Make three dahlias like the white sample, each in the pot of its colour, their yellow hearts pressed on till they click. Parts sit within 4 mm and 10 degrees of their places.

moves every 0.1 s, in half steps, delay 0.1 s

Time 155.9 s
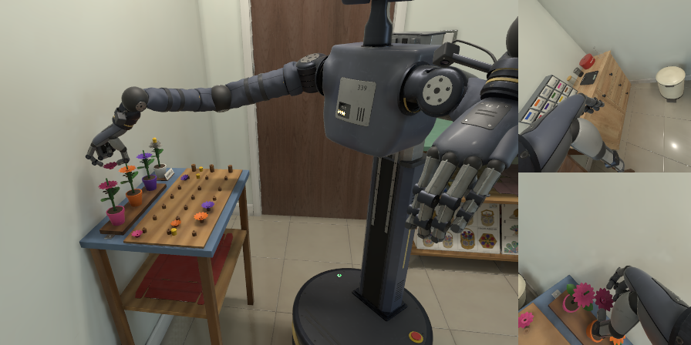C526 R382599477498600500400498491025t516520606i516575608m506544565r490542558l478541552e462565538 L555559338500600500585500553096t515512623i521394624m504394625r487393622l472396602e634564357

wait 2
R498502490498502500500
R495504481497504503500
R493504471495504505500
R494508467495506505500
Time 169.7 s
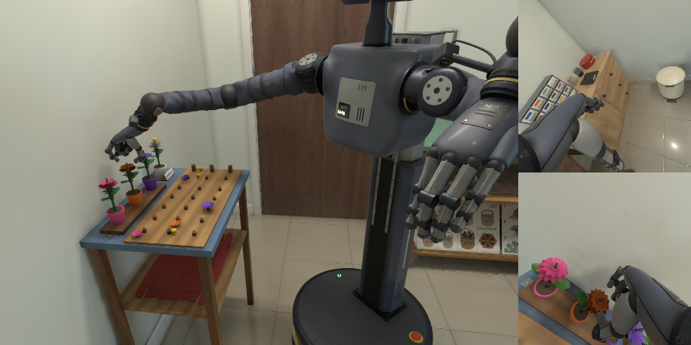C526 R386602499493600498401494509032t516514609i515580609m506543574r490540566l479539559e468566557 L554559338500600500585500553096t515512623i521394624m504394625r487393622l472396602e634564357

R581474487501494498500
R600492481501494498500
R606512479501492498500
R606532479501492496500
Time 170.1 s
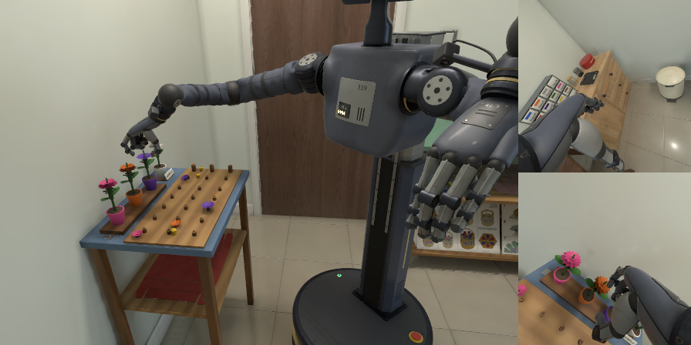C526 R406600495494600499400494504033t516513609i516580611m506543574r490540566l479539559e472566565 L555559338500600500585500553096t515512623i521394624m504394625r487393622l472396602e634564357

R602548480501492496500e517504527
R596562480501490496500
R594568480501490496500
R592568481501492496500
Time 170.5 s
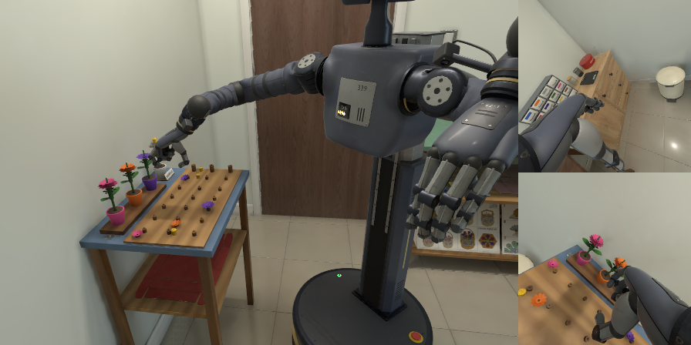C526 R427612491496600500400496498033t516513609i516580611m506543574r490540566l479539559e475568570 L555559338500600500585500553096t515512623i521394624m504394625r487393622l472396602e634564357

R590564481501492496500
R586562482501492496500
R575554485501494498500
R555540488501494498500
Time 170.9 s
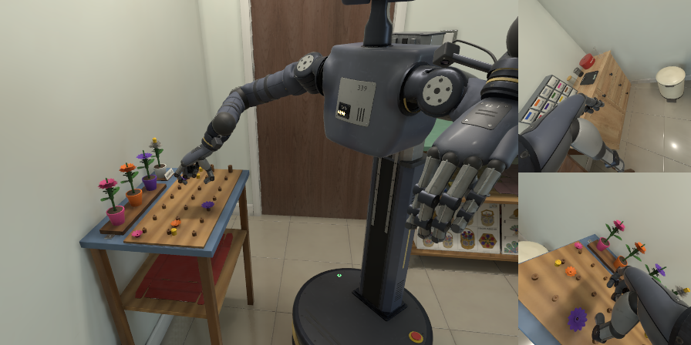C526 R445625487498600500400498493033t516513609i516580611m506543574r490540566l479539559e478574570 L555559338500600500585500553096t515512623i521394624m504394625r487393622l472396602e634564357

R533524492
R514510498
hold
hold
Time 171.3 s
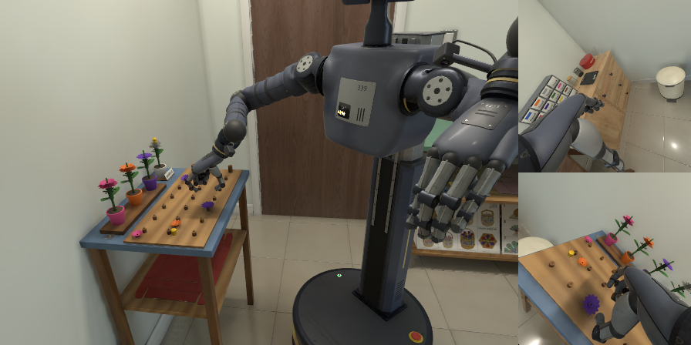C526 R450628486499600500400499491033t516513609i516580611m506543574r490540566l479539559e478576570 L555559338500600500585500553096t515512623i521394624m504394625r487393622l472396602e634564357

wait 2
R500522500
R498544500498500500500
R498550500
R500544500
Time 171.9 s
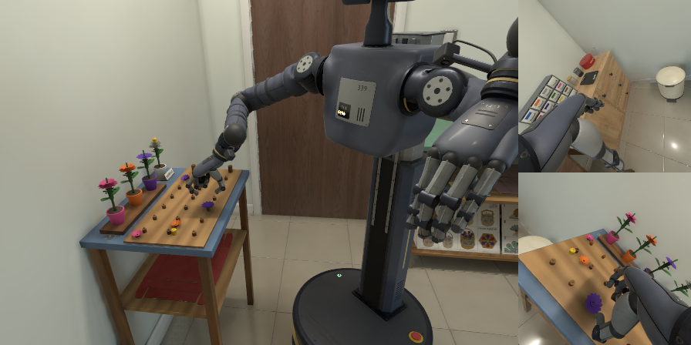C526 R449634486498600500400498491033t516513609i516580611m506543574r490540566l479539559e480579570 L555559338500600500585500553096t515512623i521394624m504394625r487393622l472396602e634564357

R500538500e501508496
R500532500
R498518500
hold
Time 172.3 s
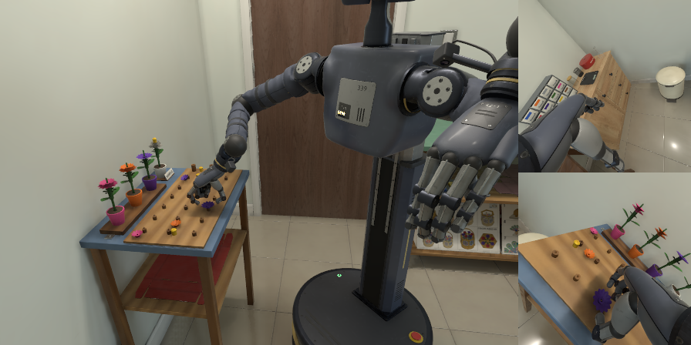C526 R449642486498600500400498491033t516513609i516580611m506543574r490540566l479539559e480581569 L555559338500600500585500553096t515512623i521394624m504394625r487393622l472396602e634564357

hold
Rt501504497i501496497
Rt501505497
Rt500505498i500496498
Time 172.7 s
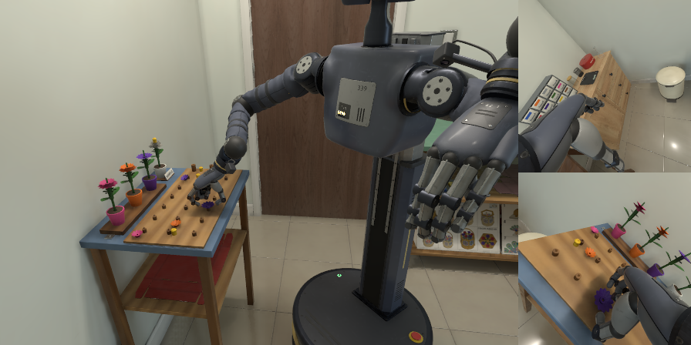C526 R449642486498600500400498491028t516517607i516577608m506543574r490540566l479539559e480581569 L555559338500600500585500553096t515512623i521394624m504394625r487393622l472396602e634564357

Rt500505499i500495499
Rt500505500i500495500
Rt500499500i500499500
Rt500501500i500497499m500500499r500500499
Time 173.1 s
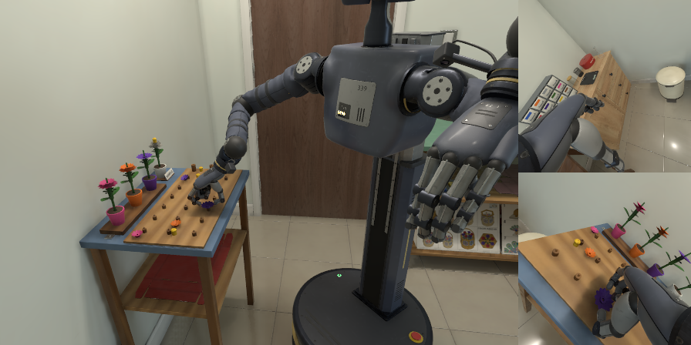C526 R449642486498600500400498491025t516519607i516575608m506543574r490540566l479539559e480580569 L555559338500600500585500553096t515512623i521394624m504394625r487393622l472396602e634564357

Rt500503499m500500497r500500497l500500497
Ri501496499
Rt501504499m500500497r500500497
Rm500500497r500500497l501501498
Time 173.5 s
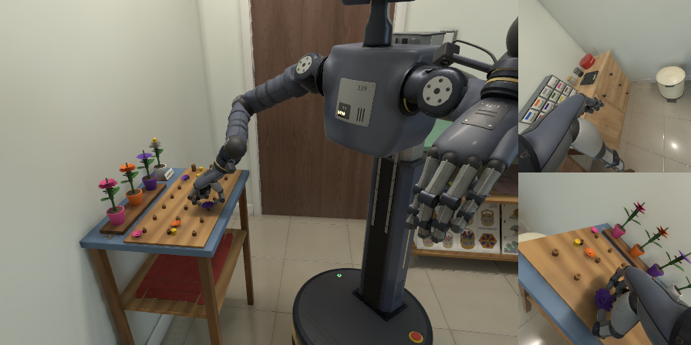C526 R449642486498600500400498491025t516519607i517574608m506543571r490540563l479539556e480580569 L555559338500600500585500553096t515512623i521394624m504394625r487393622l472396602e634564357

Rm500500497l501501498
Rm500500497r500501498l500501498
hold
R500492500m500501498r500501498l500500498
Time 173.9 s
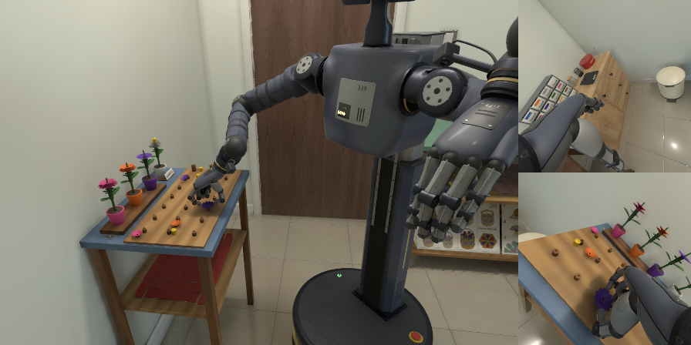C526 R449642486498600500400498491025t517519607i517574608m506543567r490541560l479541554e480580569 L555559338500600500585500553096t515512623i521394624m504394625r487393622l472396602e634564357

R500482500
R499466502
R495456505
R489452513
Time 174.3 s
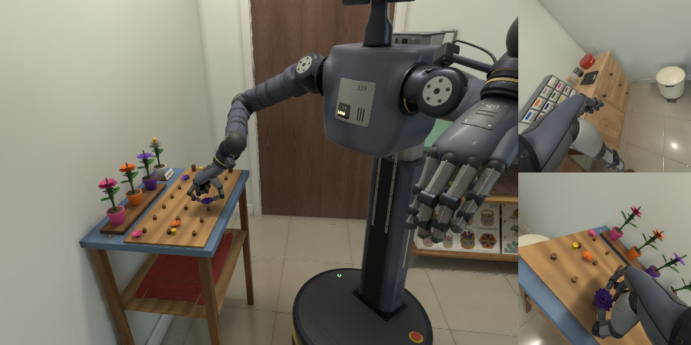C526 R449635487498600500400498491025t517519607i517574608m506544566r490541558l479540553e479578570 L555559338500600500585500553096t515512623i521394624m504394625r487393622l472396602e634564357

R479450522
R467442531
R462434539
R458426544
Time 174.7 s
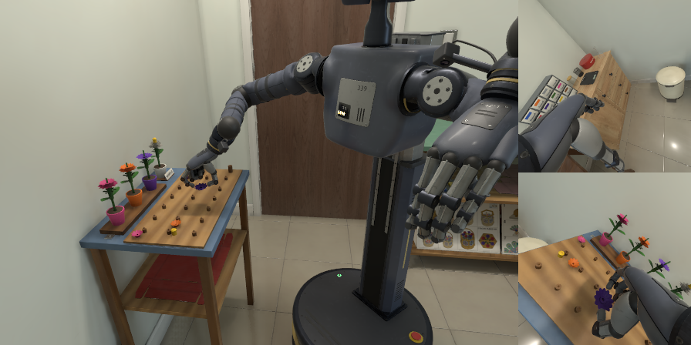C526 R443623493498600500400498491025t517519607i517574608m506544566r490541558l479540553e480569576 L555559338500600500585500553096t515512623i521394624m504394625r487393622l472396602e634564357

R452422547
R447424551
R441430552
R433442552
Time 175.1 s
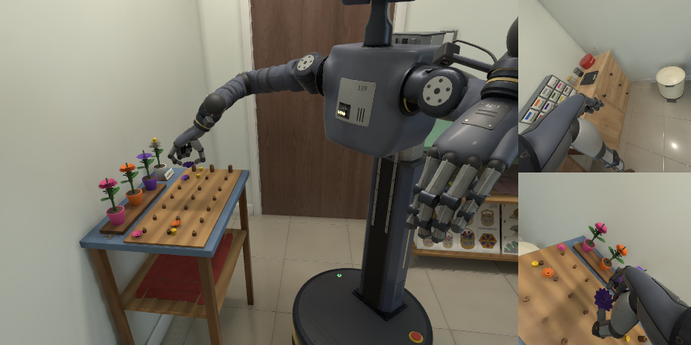C526 R431607504498600500400498491025t517519607i517574608m506544566r490541558l479540553e483559583 L555559338500600500585500553096t515512623i521394624m504394625r487393622l472396602e634564357

R425452554
R419466556
R415478555
R411486556
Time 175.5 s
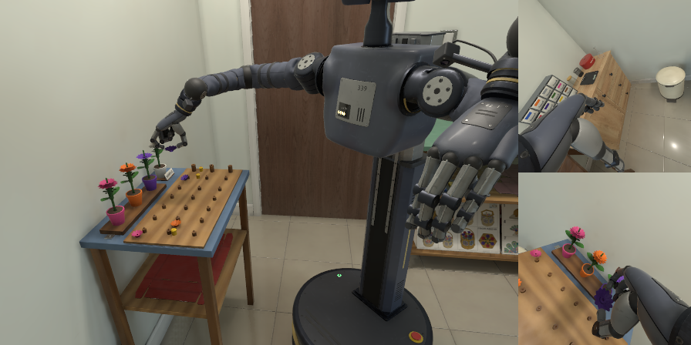C526 R414599515499600500400499491025t517519607i517574608m506544566r490541558l479540553e485555585 L555559338500600500585500553096t515512623i521394624m504394625r487393622l472396602e634564357

R411490554e489496490
R414492551e483500484
R419492547e482510480
R436496539
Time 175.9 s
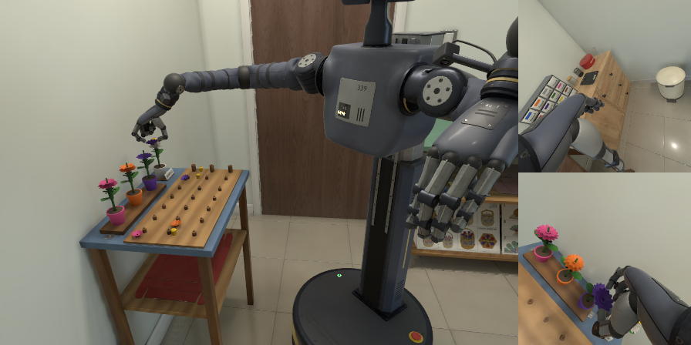C526 R395597526499600499400499491025t517519607i517574608m506544566r490541558l479540553e481556582 L555559338500600500585500553096t515512623i521394624m504394625r487393622l472396602e634564357

R454498528
R477498514
R493498504
hold
